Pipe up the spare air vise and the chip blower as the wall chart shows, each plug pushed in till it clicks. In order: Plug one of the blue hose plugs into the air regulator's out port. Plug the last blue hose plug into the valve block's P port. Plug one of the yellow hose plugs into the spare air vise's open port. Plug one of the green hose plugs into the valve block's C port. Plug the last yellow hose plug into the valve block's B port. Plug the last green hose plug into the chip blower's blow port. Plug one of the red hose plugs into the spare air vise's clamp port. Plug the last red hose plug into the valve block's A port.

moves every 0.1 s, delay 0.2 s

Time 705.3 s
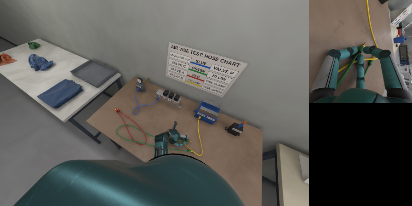C553 R550700315584554494522458412016t500482653i515508652m488507651e501650238

R501503499t500505500i496498500m500500502
R501505499t500505500m501499502
R501505500t500505500i496497500m502499501
Rt500502500i499499500m500500501
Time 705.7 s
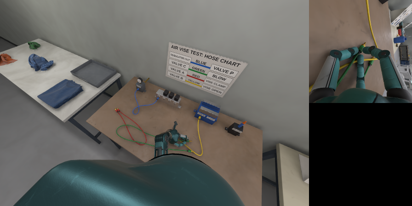C553 R550701315584554494522458412010t500486653i512507653m489506651e501650238

Rt500505498i495497498m503498499
Rt500506497i494497497m505497498
hold
hold
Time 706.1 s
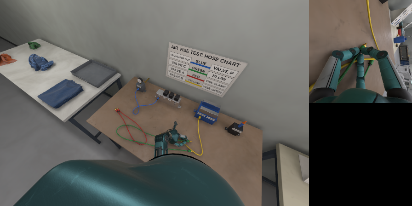C553 R550701315584554494522457412005t500488653i508504651m490506652e501650238

R501500501501499499500
R501496503501497498500
R500490506500493496500
R499484510500489494500
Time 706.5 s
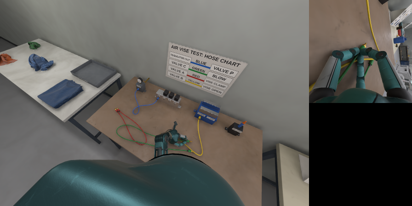C553 R550700315585553496523458412004t500488653i506503650m490506652e501650237

R496482516501484493500t500505498i499500500m503498498
R494484521501481493500
R493489526501480494500
R493494529502479495500
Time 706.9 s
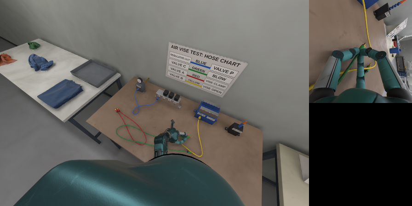C553 R548693322588545515537455418004t500488653i506503651m490506652e501650234

R492497531502478496500
R490497533502477496500
R488496535502477497500
R485496536501478497500
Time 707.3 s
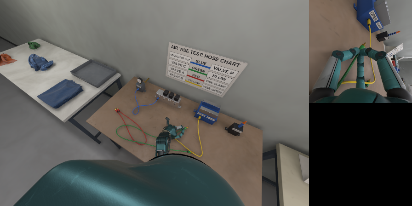C553 R545691336582539543557454432004t500488653i506503651m490506652e500650234

R480496540501478498500m504497498
R476498542501478499500t500506498i498499499m505497498
R471498542501479500500
R466499541500480501500
